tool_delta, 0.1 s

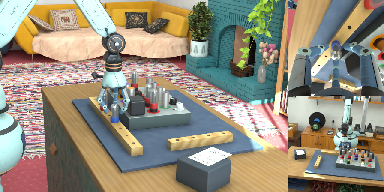R -103 554 1556, 1 100 0, 89 -1 45, 47, tips 0 -31 146, 27 16 146, -27 15 147. Base. Camera 646, 0 31 95, 100 -1 0

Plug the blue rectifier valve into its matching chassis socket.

R500500500500500500498t500502500i499499500m502499500
